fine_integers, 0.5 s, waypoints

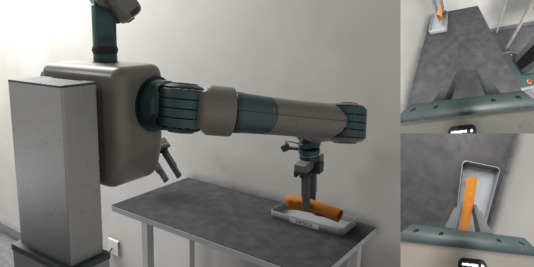R 682 -301 81, 12 0 -99, 99 -3 12, 33. L 578 232 99, -5 -71 -71, -100 7 0, 60. Base. Camera -787 -948 677, 78 59 -22, 61 -80 0
68241,-30095,8052,21907,21288,1334,3274,57816,23173,9856,16847,-18141,6989,6036,0,0,0

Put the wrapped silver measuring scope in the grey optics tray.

69671,-29876,4450,21900,21281,1324,2299,57805,23181,9866,16842,-18126,6984,6037,8,13,1
